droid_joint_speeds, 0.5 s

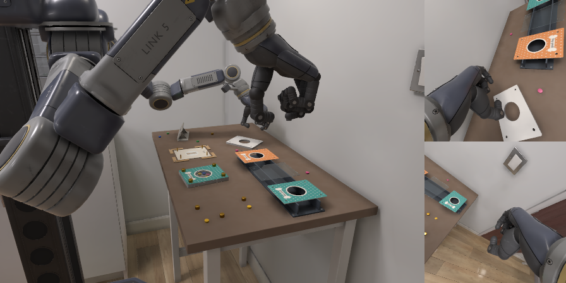R joints 90 73 -46 105 78 -98 3, 388 -445 283, 0 0 -100, 100 0 0, 10, tips 17 29 106, 18 63 107, 6 44 74, -10 40 65, -21 39 59. L joints 30 54 -48 64 59 -72 -34, 620 163 64, 0 0 -100, -68 74 0, 29, tips 16 -17 107, 16 -77 108, 6 -43 74, -10 -40 66, -21 -39 59. Torso joints 606. Base. Camera 166 -839 416, 25 90 -34, 96 -27 -1

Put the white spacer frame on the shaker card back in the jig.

[0.00, 0.00, 0.00, 0.00, 0.00, 0.00, 0.00, 0.90, 0.000, -0.003, 0.003, -0.001, 0.008, 0.004, 0.001, 0.000, 0.003, 0.000, 0.000, 0.003, 0.000, 0.000, 0.003, -0.01, -0.05, -0.06, -0.19, 0.11, 0.13, -0.29, 0.70, 0.000, 0.000, 0.000, 0.000, 0.000, 0.000, 0.000, 0.000, 0.000, 0.000, 0.000, 0.000, 0.000, 0.000, 0.000, 0.000, 0.000, 0.000, 0.000]
